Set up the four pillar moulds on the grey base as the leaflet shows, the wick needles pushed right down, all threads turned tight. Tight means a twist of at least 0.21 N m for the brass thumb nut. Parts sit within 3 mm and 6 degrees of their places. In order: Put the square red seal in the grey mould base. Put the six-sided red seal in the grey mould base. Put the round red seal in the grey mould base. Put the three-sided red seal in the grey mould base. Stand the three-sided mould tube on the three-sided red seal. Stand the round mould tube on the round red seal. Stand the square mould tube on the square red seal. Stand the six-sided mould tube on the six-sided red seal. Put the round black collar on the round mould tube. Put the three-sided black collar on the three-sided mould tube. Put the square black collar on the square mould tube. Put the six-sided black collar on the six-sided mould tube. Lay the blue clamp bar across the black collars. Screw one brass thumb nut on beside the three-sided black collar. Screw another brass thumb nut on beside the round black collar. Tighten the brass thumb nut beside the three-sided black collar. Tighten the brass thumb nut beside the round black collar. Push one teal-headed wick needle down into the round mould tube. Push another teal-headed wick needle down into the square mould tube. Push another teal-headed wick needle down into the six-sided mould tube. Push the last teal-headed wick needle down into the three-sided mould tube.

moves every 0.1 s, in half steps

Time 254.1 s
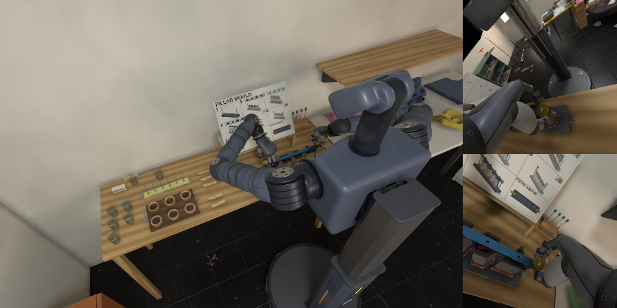C546 R596734484499600500476500597020t511529624i524563625m506565625r490541558l479539553e684675459 L526733455500600500431500572031t516476624i524430625m507430625r490460566l478461559e478685406

R502500501499546497500t510520494r499501498l500501498
R502500501498546499500t510519494i498491497
R502500501500540500500t511518495i498493498m499490496r499501499
Rt513518495r500501499l500501499
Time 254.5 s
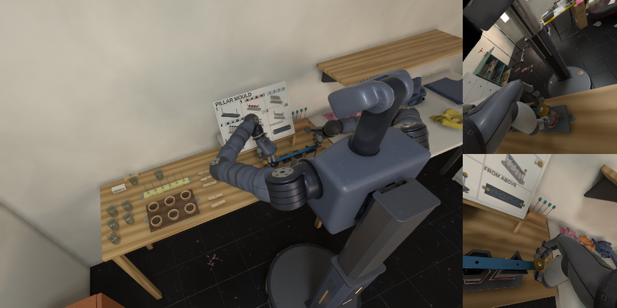C546 R596734484499600500508500600020t510528624i525561625m506566626r490542557l479540552e675680462 L526733455500600500431500572031t516476624i524430625m507430625r490460566l478461559e478685406

R504500500t513517495i498494498
Rt506516495i498496498r500501499
Rl500501500
R507500499499502497500t503509498i499497499m500494498
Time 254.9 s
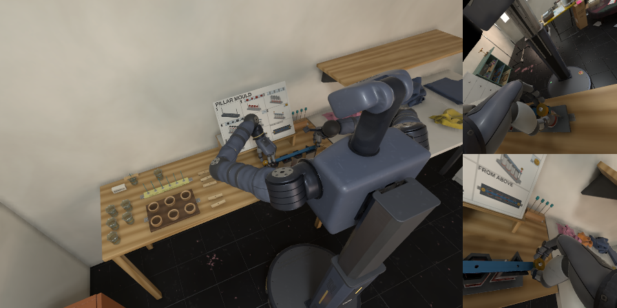C546 R596734484499600500510500599020t516529624i524561624m506566626r490543556l478541551e675681462 L526733455500600500431500572031t516476624i524430625m507430625r490460566l478461559e478685406

Rt500501500i500499500m500499500l500499500
R507500499500502500500t500498500i500501500m500501500r500499500l500499500
Rt500497500i500502500m500502500
Rt501497500i500503500m500504500
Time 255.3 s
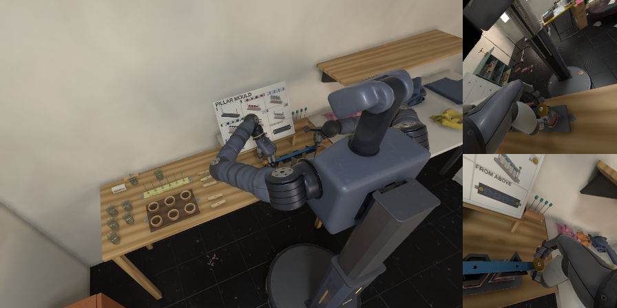C546 R596734484500600500512500599025t516526624i525564625m506567626r490542556l478541551e675681462 L526733455500600500431500572031t516476624i524430625m507430625r490460566l478461559e478685406

Rt500496500i500505500m500504500r500499502l501500501
R500500500500482500500i499506500r500499506l501499503e515484497
R500498500500450500500t499498500i499506500r500499505l501498504
R502496501500424500500t499500500i499503500l501499505
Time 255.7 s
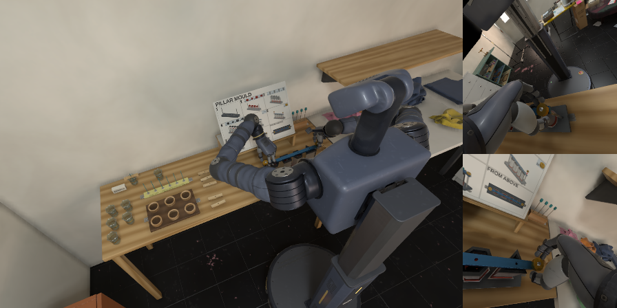C546 R597734484500600500495500600033t516523624i524570625m506571626r490541560l478540554e679678461 L526733455500600500431500572031t516476624i524430625m507430625r490460566l478461559e478685406

R504498500500414500500r500500502
R502498501500412500500r500500502l501499503
R500498500499412502500r500500502l500500502e543448477
R497498501499414502500r500500502l500500502
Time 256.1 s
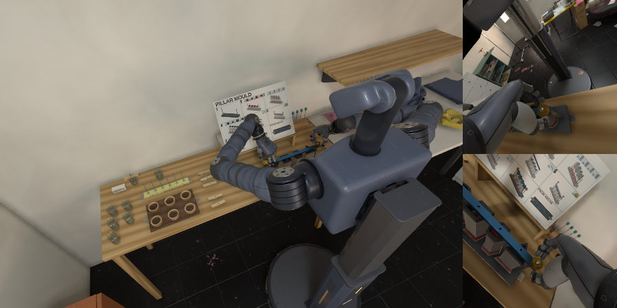C546 R597734484501600500436501577034t515523624i524571625m506571626r490540563l479539558e691667455 L526733455500600500431500572031t516476624i524430625m507430625r490460566l478461559e478685406

R499498502499422502500r500500502
R499498502499432502500r500500502l500500501
R499498502501456503500r500500502e497482505
R499498502
